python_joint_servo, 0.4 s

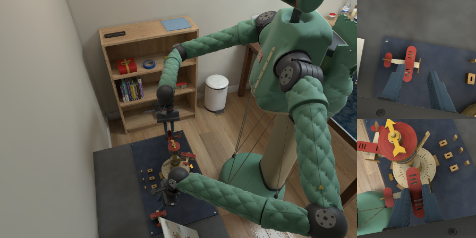R joints 67 14 -79 104 -105 72 -12, 630 250 224, -6 46 -89, 99 13 0, 19. L joints 19 76 -38 113 -130 61 52, 672 559 101, 42 9 -90, 23 -97 1, 36. Torso joints 800. Camera 564 1054 1136, 2 -71 -71, -100 1 -3
right.servo_j([1.177, 0.251, -1.385, 1.821, -1.838, 1.263, -0.210])
right.gripper.move(0.019)
left.servo_j([0.324, 1.335, -0.666, 1.978, -2.271, 1.056, 0.916])
left.gripper.move(0.036)
torso.move(0.800)

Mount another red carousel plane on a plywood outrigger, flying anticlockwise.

right.servo_j([1.164, 0.233, -1.401, 1.780, -1.792, 1.252, -0.368])
right.gripper.move(0.000)
left.servo_j([0.323, 1.307, -0.669, 1.929, -2.299, 1.058, 0.929])
